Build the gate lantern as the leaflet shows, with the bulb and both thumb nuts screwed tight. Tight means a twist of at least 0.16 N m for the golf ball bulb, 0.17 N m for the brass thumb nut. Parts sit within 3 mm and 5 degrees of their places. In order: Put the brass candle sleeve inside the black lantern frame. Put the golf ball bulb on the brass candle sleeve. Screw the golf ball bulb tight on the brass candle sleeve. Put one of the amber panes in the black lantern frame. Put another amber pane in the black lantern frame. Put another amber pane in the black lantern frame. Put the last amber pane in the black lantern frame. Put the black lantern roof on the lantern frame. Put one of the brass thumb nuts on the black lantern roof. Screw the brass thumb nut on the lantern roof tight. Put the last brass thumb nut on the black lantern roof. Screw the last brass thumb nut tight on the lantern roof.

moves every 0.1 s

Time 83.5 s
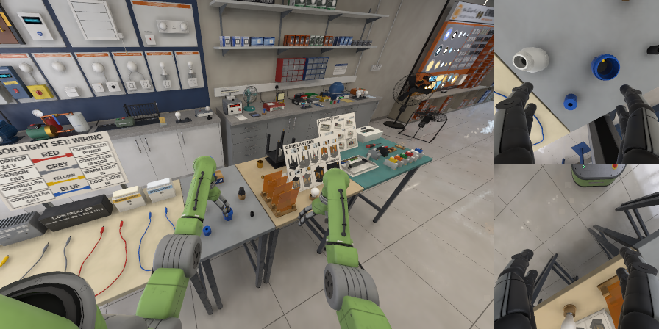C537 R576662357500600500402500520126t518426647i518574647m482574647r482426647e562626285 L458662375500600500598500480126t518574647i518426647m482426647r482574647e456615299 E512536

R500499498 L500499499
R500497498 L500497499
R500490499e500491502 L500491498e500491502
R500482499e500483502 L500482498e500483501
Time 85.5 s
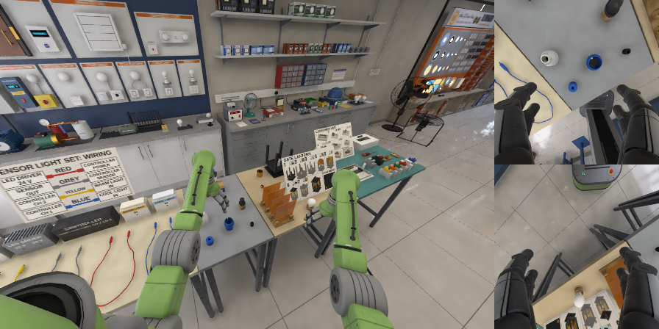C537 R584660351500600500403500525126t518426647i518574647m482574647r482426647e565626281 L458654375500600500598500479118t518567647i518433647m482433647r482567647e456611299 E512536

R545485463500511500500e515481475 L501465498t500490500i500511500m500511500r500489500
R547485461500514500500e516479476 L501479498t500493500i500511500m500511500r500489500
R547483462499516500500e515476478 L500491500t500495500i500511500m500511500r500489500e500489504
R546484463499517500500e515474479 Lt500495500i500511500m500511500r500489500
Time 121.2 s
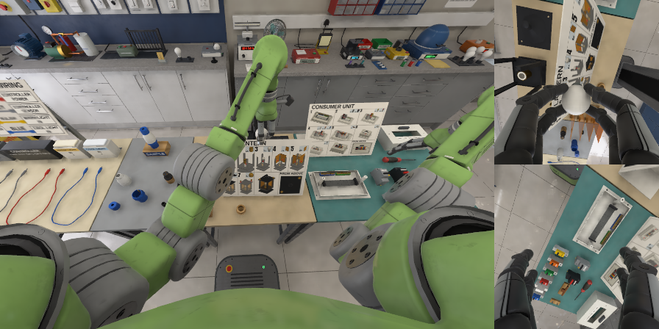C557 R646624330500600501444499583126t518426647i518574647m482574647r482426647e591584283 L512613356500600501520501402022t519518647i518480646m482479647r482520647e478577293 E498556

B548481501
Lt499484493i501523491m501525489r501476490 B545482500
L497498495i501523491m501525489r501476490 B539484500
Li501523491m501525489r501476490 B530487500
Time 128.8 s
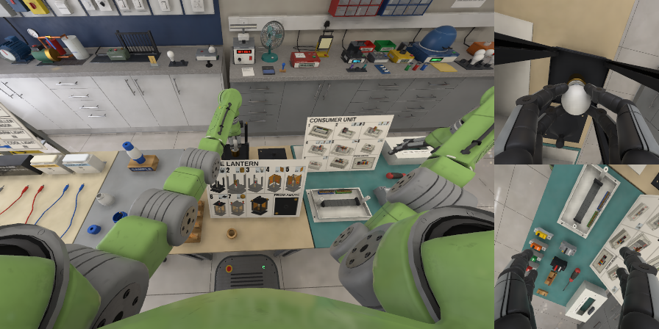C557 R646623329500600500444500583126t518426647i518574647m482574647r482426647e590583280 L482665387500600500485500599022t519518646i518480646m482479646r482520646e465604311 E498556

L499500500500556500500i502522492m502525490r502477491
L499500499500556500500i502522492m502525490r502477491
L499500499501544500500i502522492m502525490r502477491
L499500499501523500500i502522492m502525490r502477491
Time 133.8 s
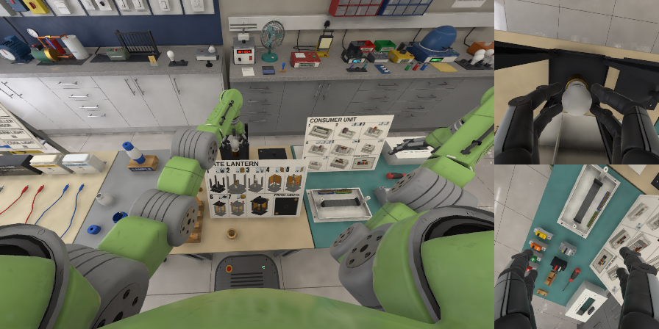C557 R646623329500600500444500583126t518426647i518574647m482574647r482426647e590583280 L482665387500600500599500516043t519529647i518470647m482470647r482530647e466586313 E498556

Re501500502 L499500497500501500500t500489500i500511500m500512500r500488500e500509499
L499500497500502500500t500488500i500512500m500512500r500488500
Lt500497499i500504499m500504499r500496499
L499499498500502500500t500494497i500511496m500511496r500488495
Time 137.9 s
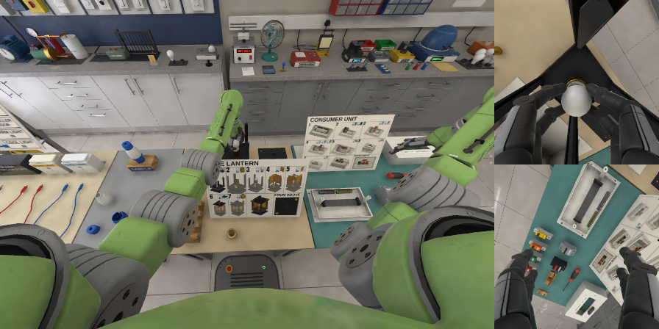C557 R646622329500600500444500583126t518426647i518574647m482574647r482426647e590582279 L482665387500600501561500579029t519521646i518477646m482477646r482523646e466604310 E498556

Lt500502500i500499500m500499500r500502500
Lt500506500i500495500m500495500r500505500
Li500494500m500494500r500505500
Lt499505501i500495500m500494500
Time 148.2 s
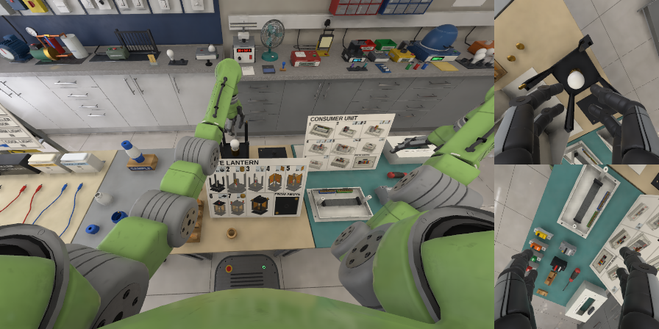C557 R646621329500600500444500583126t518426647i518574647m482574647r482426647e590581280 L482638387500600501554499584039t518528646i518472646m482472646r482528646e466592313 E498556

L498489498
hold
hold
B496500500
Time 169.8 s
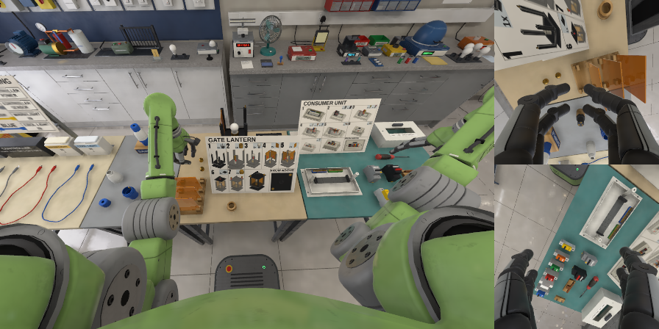C557 R646622329500600500444500583126t518426647i518574647m482574647r482426647e591582280 L436643348500600503476503403020t518518646i518482646m482482646r482518646e445603270 E498556

L483529467499478499500
L489525478499485500500
L495515490499492500500
L498505496
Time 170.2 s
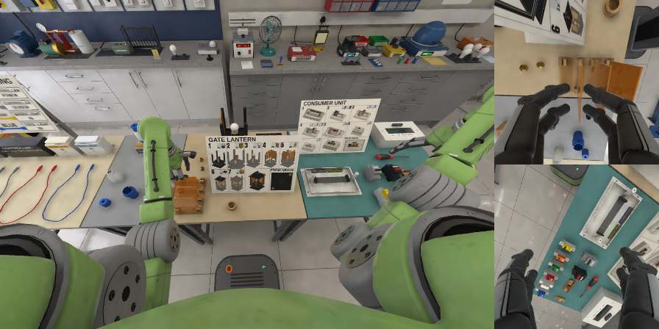C557 R646622330500600500444500583126t518426647i518574647m482574647r482426647e591582281 L430654336500600503506503400020t518518646i518482646m482482646r482518646e445610261 E498556

hold
L499500498
hold
hold
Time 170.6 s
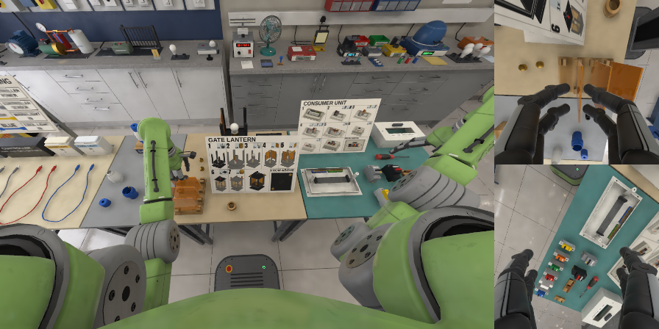C557 R646622329500600500444500583126t518426647i518574647m482574647r482426647e591582280 L430654336500600502506502400020t518518646i518482646m482482646r482518646e445610261 E498556

hold
L500500499
hold
Le500518504
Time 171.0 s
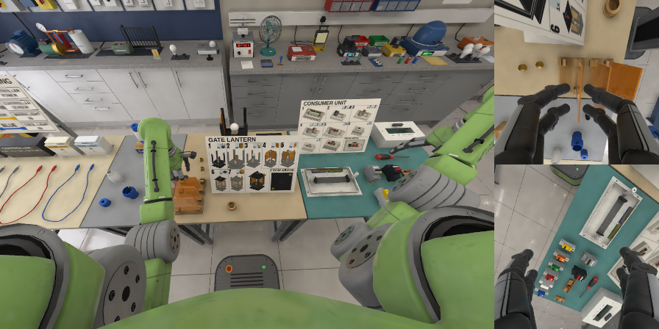C557 R646622329500600500444500583126t518426647i518574647m482574647r482426647e591582281 L430654336500600502506502400020t518518646i518482646m482482646r482518646e445610261 E498556

hold
hold
L499508495
L499517493501501500500
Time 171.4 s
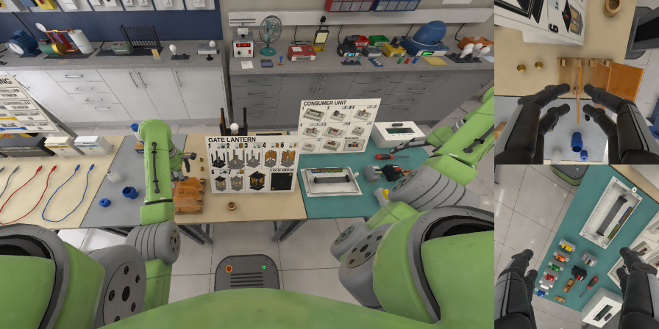C557 R646622329500600500444500583126t518426647i518574647m482574647r482426647e591582280 L430657335500600502506502400020t518518646i518482646m482482646r482518646e445611260 E498556

L499521494
L499520497
L499519499
L499517500
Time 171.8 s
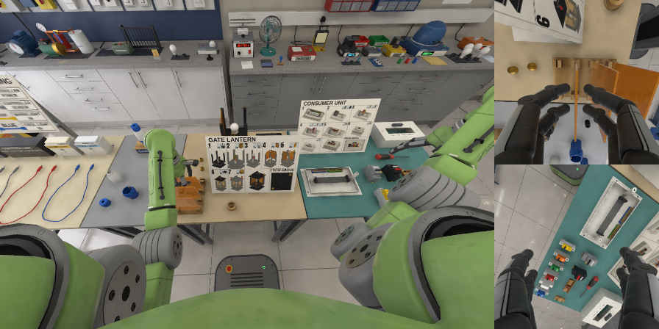C557 R646622329500600500444500583126t518426647i518574647m482574647r482426647e591582281 L430665334500600503505503400020t518518646i518482646m482482646r482518646e446616258 E498556

L499510500
hold
hold
hold
Lt500496500i500505500m500505500r500495500
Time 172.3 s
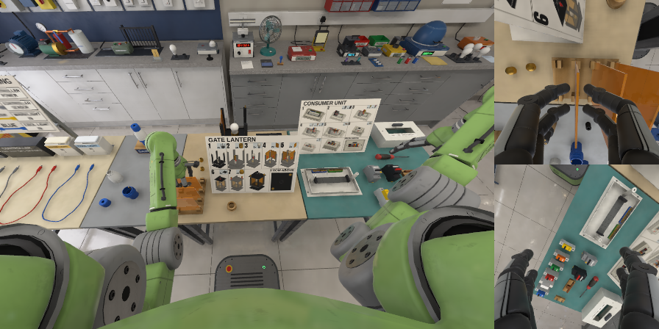C557 R646622329500600500444500583126t518426647i518574647m482574647r482426647e591582280 L430667334500600503505503400020t518518646i518482646m482482646r482518646e446617258 E498556

hold
Lt500496500
Lt500496500i500505500m500505500r500495500
Lt500496500i500505500m500505500r500495500
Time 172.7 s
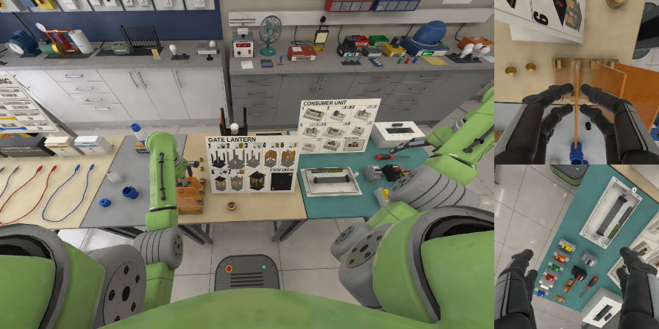C557 R646622329500600500444500583126t518426647i518574647m482574647r482426647e591582280 L430667334500600503505503400009t518512646i518488647m482488647r482512647e446617258 E498556

Lt500496500r500495500
Lt500496500i500505500m500505500r500495500
Lt500496500i500505500m500505500r500495500
Lt500496500i500505500m500505500r500495500
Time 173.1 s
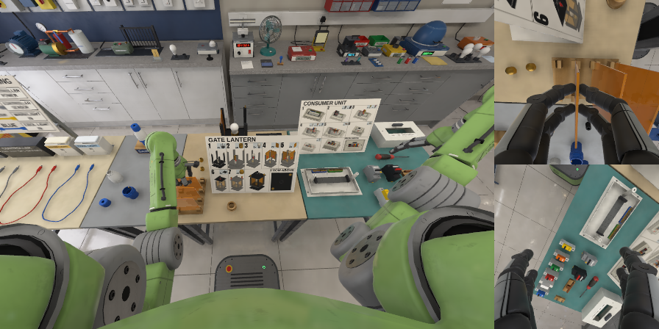C557 R646622329500600500444500583126t518426647i518574647m482574647r482426647e591582280 L430667334500600503505503400001t518508646i518491647m482491647r482508647e446617258 E498556

Lt500498499i500504498m500504498r500496498
Lt500493496i500513493m500513493r500487493
Lt500487493i500521488m500521488r500479488
Lt500485492i500523487m500523487r500477487
Lt500486493i500522488m500522488
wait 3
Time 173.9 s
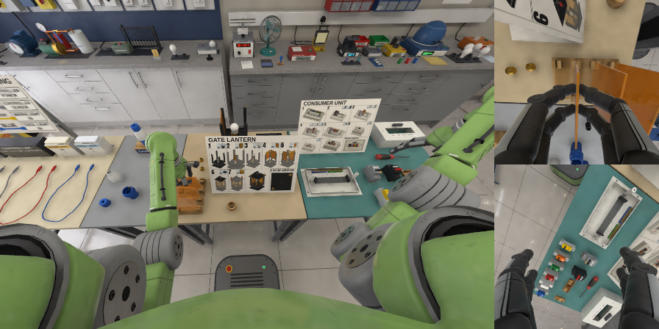C557 R646622329500600500444500583126t518426647i518574647m482574647r482426647e591582280 L430667334500600503505503400000t518507646i518493646m482493646r482507646e446617258 E498556

hold
hold
L499498499
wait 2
L499489498
L499479498
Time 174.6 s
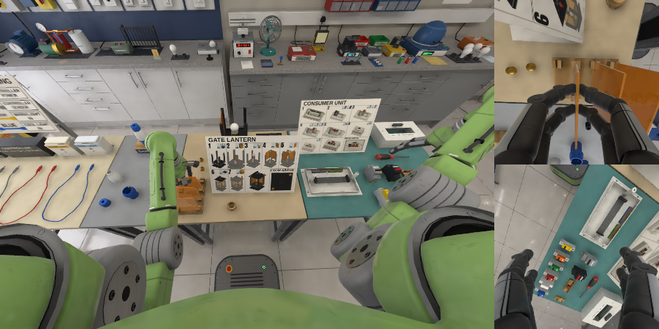C557 R646622329500600500444500583126t518426647i518574647m482574647r482426647e591582280 L430666334500600503505503400000t518507646i518493646m482493646r482507646e446616258 E498556

L499473499
L500473499499502500500
L499474500498508500500
L499477501498513500500
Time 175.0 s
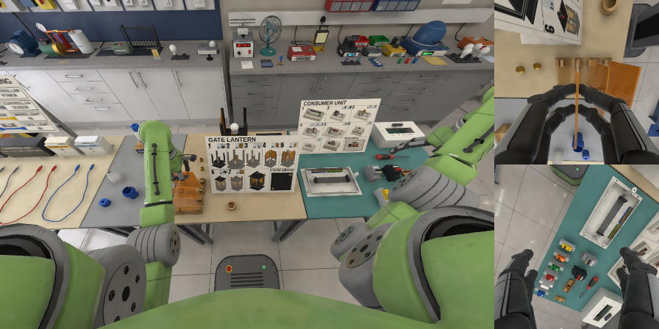C557 R646622329500600500444500583126t518426647i518574647m482574647r482426647e591582281 L430655334500600502500502400000t518507646i518493646m482493646r482507646e445611260 E498556

L498486501498510500500
L499495500
hold
hold
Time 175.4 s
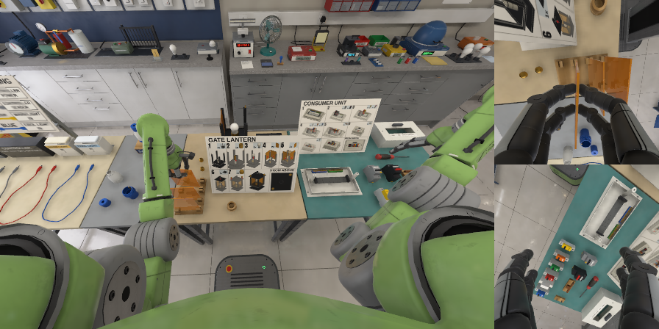C557 R646622329500600500444500583126t518426647i518574647m482574647r482426647e591582280 L430651335500600500492500400000t518507646i518493646m482493646r482507646e445610262 E498556

hold
B505500500
L499499499 B515500500
B527501500
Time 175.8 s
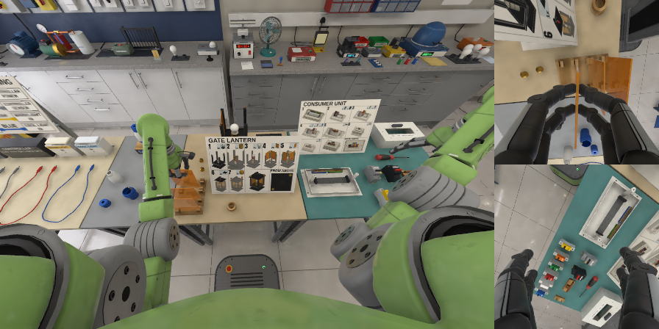C557 R646622330500600501444499583126t518426647i518574647m482574647r482426647e591582283 L430651336500600501492501400000t518507646i518493646m482493646r482507646e445610264 E498556

B537501500
B545501500
B550501500
B551501500
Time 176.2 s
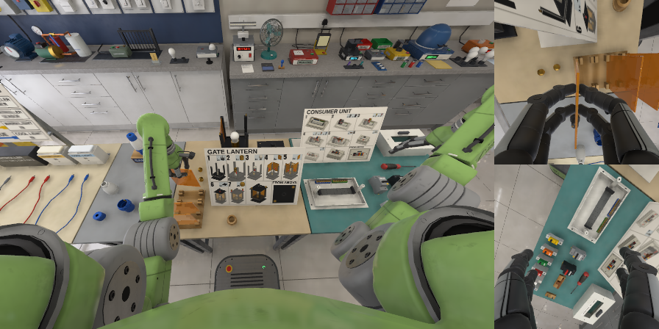C557 R646622330500600500444500583126t518426647i518574647m482574647r482426647e591582281 L430651335500600500492500400000t518507646i518493646m482493646r482507646e445610262 E498556

B550501500
B546501500
B539501500
B530500500
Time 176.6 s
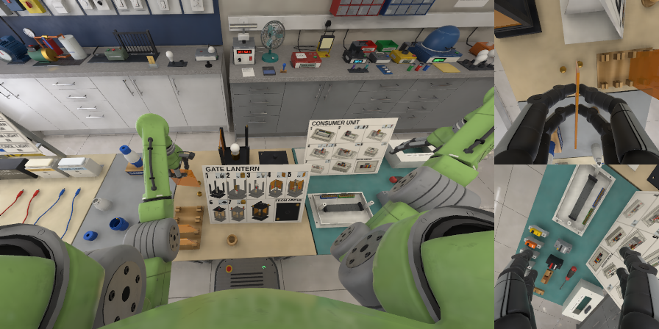C557 R646622329500600500444500583126t518426647i518574647m482574647r482426647e591582279 L430651334500600500492500400000t518507646i518493646m482493646r482507646e445609260 E498556

B519500501
B509500500
hold
hold
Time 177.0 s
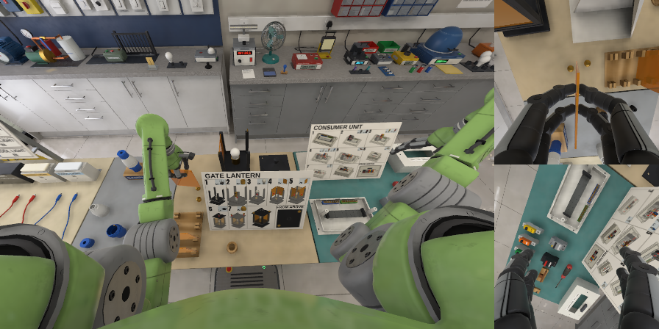C557 R646622328500600500444500583126t518426647i518574647m482574647r482426647e591582278 L430651334500600500492500400000t518507646i518493646m482493646r482507646e445609259 E498556

hold
hold
hold
hold
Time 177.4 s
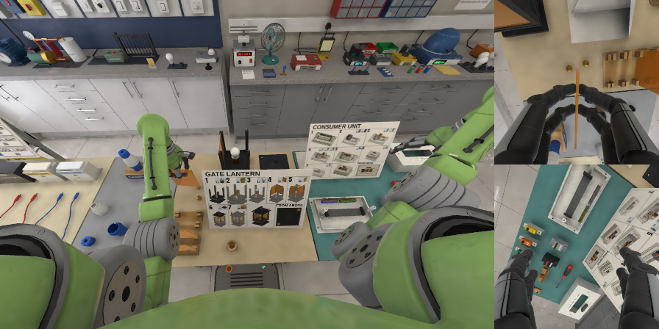C557 R646622330500600500444500583126t518426647i518574647m482574647r482426647e591582281 L430651335500600500492500400000t518507646i518493646m482493646r482507646e445610263 E498556

hold
hold
hold
hold
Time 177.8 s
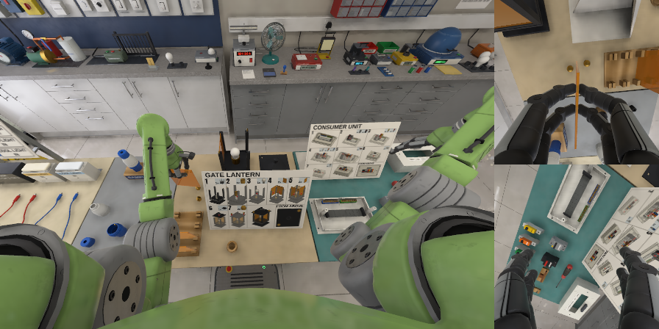C557 R646622329500600500444500583126t518426647i518574647m482574647r482426647e591582280 L430651335500600500492500400000t518507646i518493646m482493646r482507646e445609261 E498556

L503492513
L507484528500499500500
L511473538500498500500
L513466540500498500500
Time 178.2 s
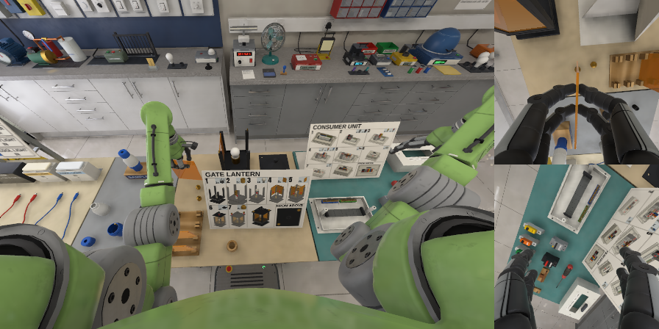C557 R646622330500600500444500583126t518426647i518574647m482574647r482426647e591582281 L433645345500600499493499400000t518507646i518493646m482493646r482507646e445604272 E498556

L514459538501498500500e502471540
L514456534501497500500e503469536
Re500499500 L515454531501497500500e504465535
L517454530502497500500
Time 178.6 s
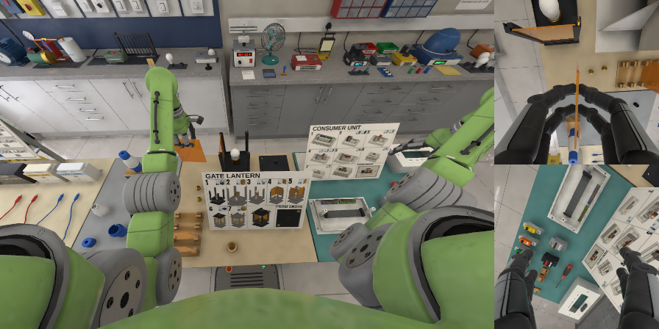C557 R646624329500600500444500583126t518426647i518574647m482574647r482426647e591584280 L439631360500600499497499400000t518507646i518493646m482493646r482507646e445592286 E498556

L521457529502497500500
L525459530501497500500
L532464530501497499500e514470534
Re501501502 L539471530501497499500e518477533
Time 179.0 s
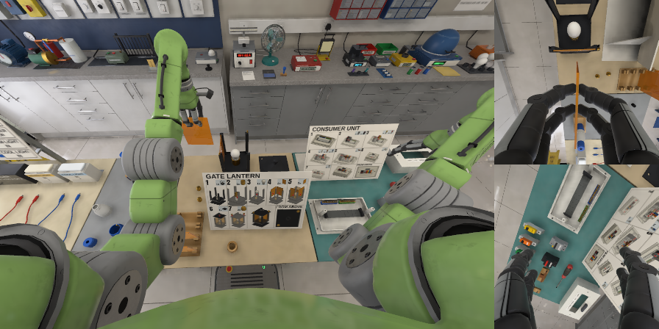C557 R646625329500600500444500583126t518426647i518574647m482574647r482426647e591585280 L450614373500600499501499400000t518507646i518493646m482493646r482507646e450577300 E498556

L544479528501497500500
L548485525502497500500
L550493521502498500500
L550497519502498500500e527493522
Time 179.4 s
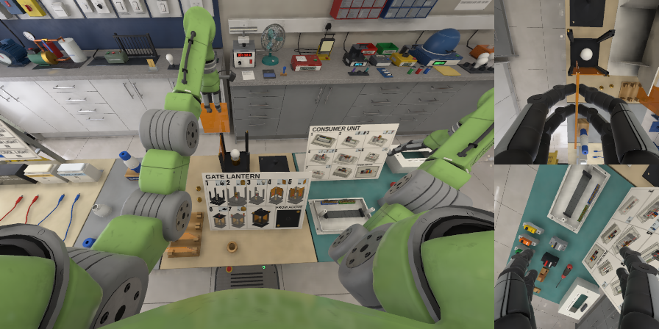C557 R646625329500600500444500583126t518426647i518574647m482574647r482426647e590585279 L466609383500600499505499400000t518507646i518493646m482493646r482507646e459568310 E498556

L543501516
L532504511
L517503505
hold
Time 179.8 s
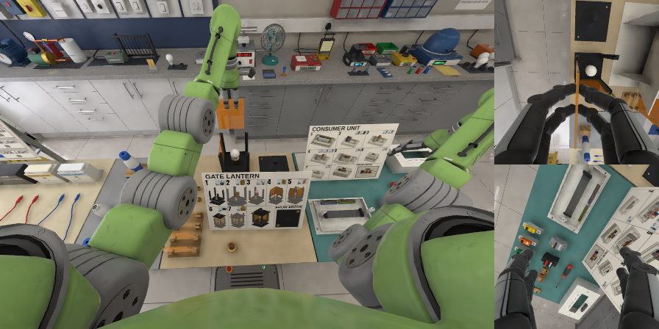C557 R646625329500600500444500583126t518426647i518574647m482574647r482426647e590585279 L483609390499600500506500400000t518507646i518493646m482493646r482507646e466565316 E498556

L498500498501500499500
hold
hold
hold
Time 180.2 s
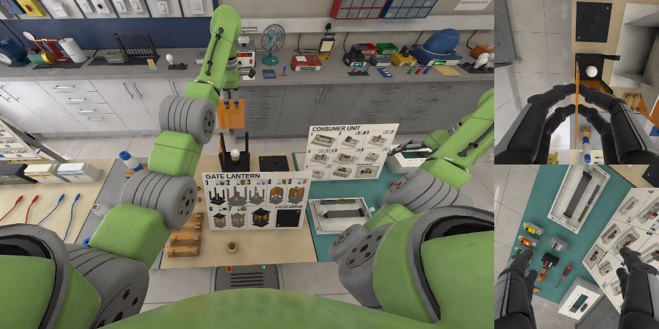C557 R646625329500600500444500583126t518426647i518574647m482574647r482426647e590585280 L483609390500600500506500400000t518507646i518493646m482493646r482507646e467566316 E498556

hold
R499499499
hold
hold
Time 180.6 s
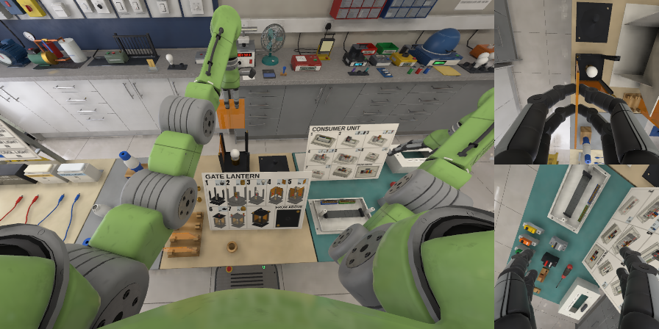C557 R646625329500600500444500583126t518426647i518574647m482574647r482426647e590585280 L483609390500600500506500400000t518507646i518493646m482493646r482507646e467566316 E498556

hold
L500506496
L503513496
L502515497
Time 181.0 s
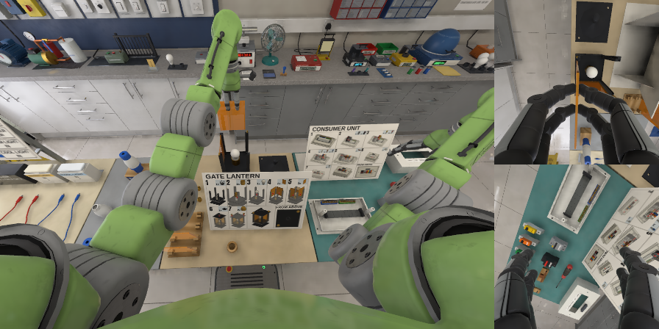C557 R646625329500600500444500583126t518426647i518574647m482574647r482426647e590585280 L484612390500600500506500400000t518507646i518493646m482493646r482507646e467568316 E498556

L500511498
L499508497
L499504497
L498503497
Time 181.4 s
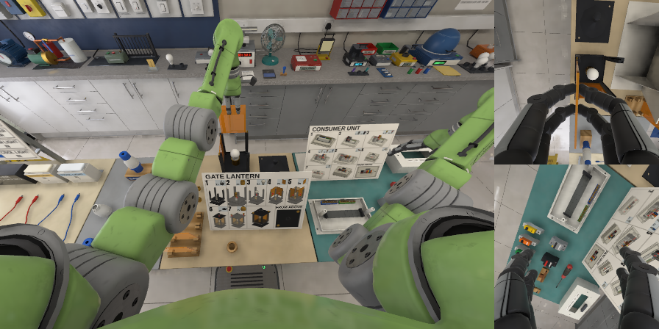C557 R646625329500600500444500583126t518426647i518574647m482574647r482426647e590585280 L484616390500600501507501400000t518507646i518493646m482493646r482507646e467571316 E498556

L498504497
L499508497
L499509498
L499507498
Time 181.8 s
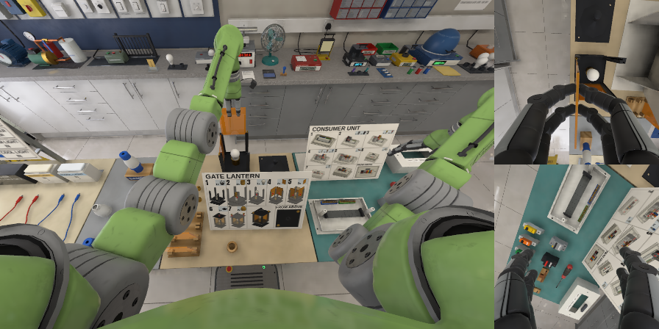C557 R646625329500600500444500583126t518426647i518574647m482574647r482426647e590585280 L484620390500600500506500400000t518507646i518493646m482493646r482507646e467574316 E498556

hold
hold
hold
L498515497
